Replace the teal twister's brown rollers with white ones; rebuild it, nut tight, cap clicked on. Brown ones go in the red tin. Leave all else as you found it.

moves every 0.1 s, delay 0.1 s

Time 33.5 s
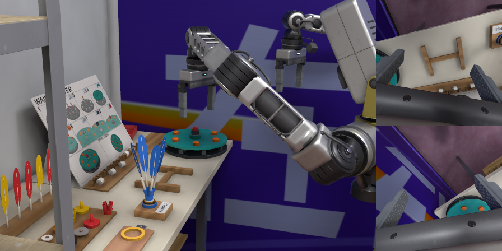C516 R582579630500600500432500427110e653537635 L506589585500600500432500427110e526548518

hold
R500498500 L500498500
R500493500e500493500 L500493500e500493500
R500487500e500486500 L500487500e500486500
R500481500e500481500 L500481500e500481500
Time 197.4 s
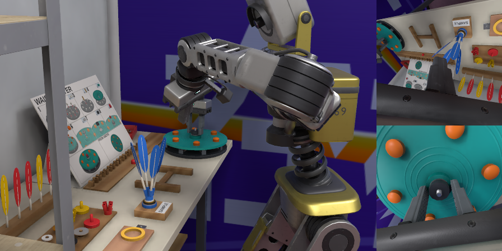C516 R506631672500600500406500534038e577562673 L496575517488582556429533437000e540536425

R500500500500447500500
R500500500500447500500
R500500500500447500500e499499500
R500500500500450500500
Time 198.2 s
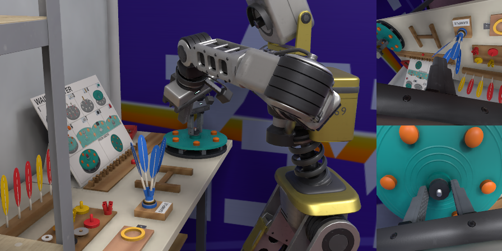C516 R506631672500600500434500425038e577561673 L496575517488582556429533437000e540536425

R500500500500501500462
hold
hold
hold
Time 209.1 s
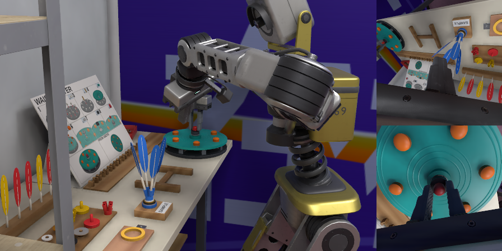C516 R506627672500600500590500456023e578569672 L496575518488582556429533437000e540536425

R500488500
R500493500
hold
hold
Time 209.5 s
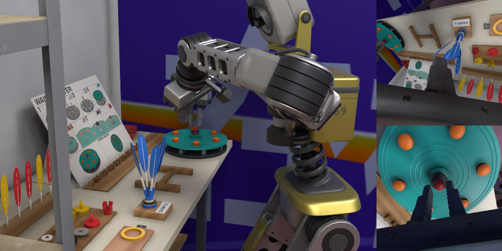C516 R506623672500600500590500456023e578569672 L496575517488582556429533437000e540536425

R500501500500500500477
hold
R500500500
hold
R500500500
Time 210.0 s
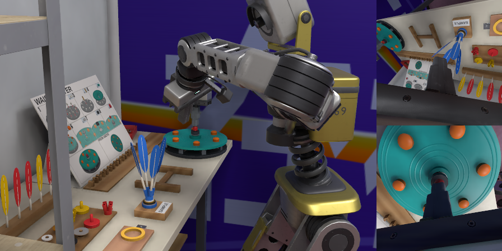C516 R506623672500600500590500456000e578569672 L496575517488582556429533437000e540536425

R500503500
R500507500
R500508500
R500511500
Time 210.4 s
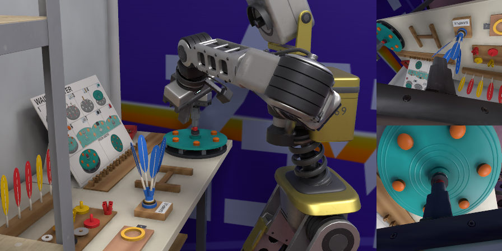C516 R506624672500600500590500456000e578568672 L496575517488582556429533437000e540536425

R500514500
R500517500
hold
hold
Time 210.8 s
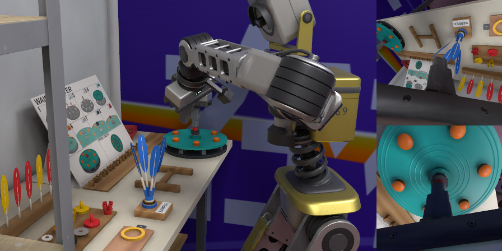C516 R506624672500600501590501456000e578568672 L496575517488582556429533438000e540536425

hold
R500512500e502506499
R500507500e502505499
R500502500
R500498500
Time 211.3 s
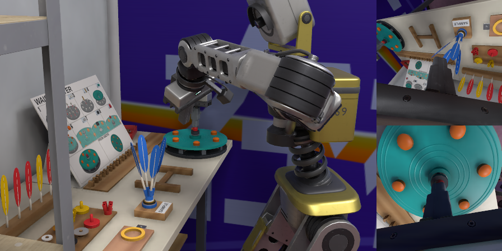C516 R506624673500600500590500456000e578569672 L496575517488582556429533437000e540536425

hold
R500498500500500501524
hold
hold
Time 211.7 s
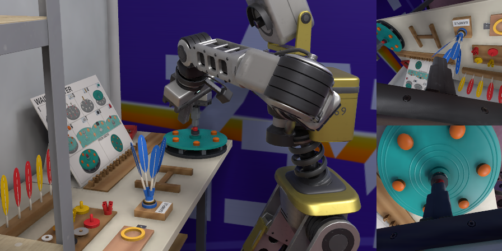C516 R506623673500600500590500456023e579569672 L496575517488582556429533437000e540536425

hold
R500501500
R500504500
R500508500
R500509500
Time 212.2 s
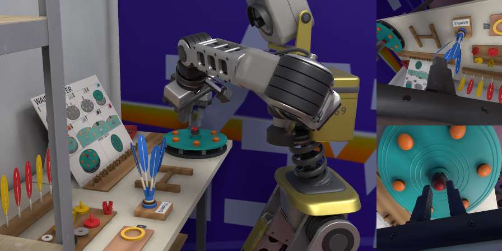C516 R506625673500600500590500456024e579569672 L496575517488582556429533437000e540536425

R500508500
R500505500
R500502500
hold
